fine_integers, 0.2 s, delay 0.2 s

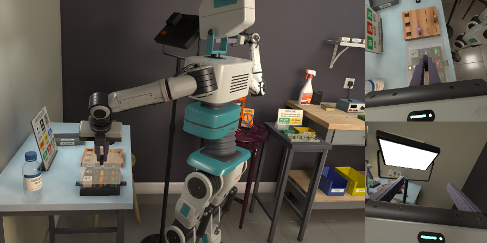R 293 -346 505, 58 81 -7, 81 -58 8, 128. L 150 567 108, 35 -34 -87, -70 -72 0, 11. Base. Camera -613 1222 597, 53 -79 -32, -81 -58 10
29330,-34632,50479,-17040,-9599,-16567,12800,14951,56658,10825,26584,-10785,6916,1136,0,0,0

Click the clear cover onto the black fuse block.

29325,-34615,50489,-17041,-9600,-16566,12800,14880,56726,9103,26595,-10785,6924,10,-18,0,1
